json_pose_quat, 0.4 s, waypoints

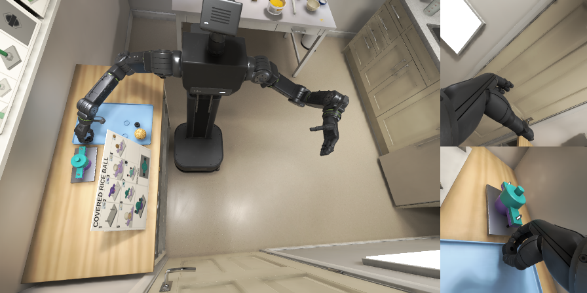R 239 -628 41, 0 0 -100, 82 -58 0, 21, tips 14 24 104, 19 58 105, 5 56 106, -8 34 52, -17 33 47. L 448 368 523, 48 -88 -2, -86 -47 20, 81, tips 13 10 103, 18 -89 104, 3 -89 105, -11 -90 102, -24 -88 86. Base. Camera 730 -113 1161, -37 16 -92, 5 99 15
{"right": {"position": [0.239, -0.628, 0.041], "rotation": [0.002, 0.887, 0.461, -0.001], "gripper": 0.021, "thumb": [0.014, 0.024, 0.104], "index": [0.019, 0.058, 0.105], "middle": [0.005, 0.056, 0.106], "ring": [-0.008, 0.034, 0.052], "little": [-0.017, 0.033, 0.047]}, "left": {"position": [0.448, 0.368, 0.523], "rotation": [0.415, 0.648, -0.304, 0.562], "gripper": 0.081, "thumb": [0.013, 0.010, 0.103], "index": [0.018, -0.089, 0.104], "middle": [0.003, -0.089, 0.105], "ring": [-0.011, -0.090, 0.102], "little": [-0.024, -0.088, 0.086]}, "base": [0.000, 0.000, 0.000]}

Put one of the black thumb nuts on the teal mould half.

{"right": {"position": [0.249, -0.629, 0.131], "rotation": [-0.002, 0.889, 0.457, 0.002], "gripper": 0.006, "thumb": [0.014, 0.042, 0.098], "index": [0.019, 0.051, 0.103], "middle": [0.004, 0.043, 0.101], "ring": [-0.008, 0.034, 0.049], "little": [-0.018, 0.033, 0.044]}, "base": [0.000, 0.000, 0.001]}
